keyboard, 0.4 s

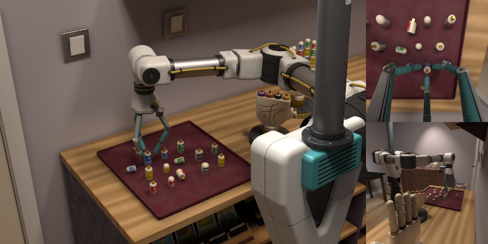R -112 822 1270, 0 100 0, -100 0 -7, 33, tips 0 -23 199, 20 11 199, -20 11 200. Base. Camera 873, 0 49 87, 100 1 0

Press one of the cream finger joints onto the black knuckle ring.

> f5 s1
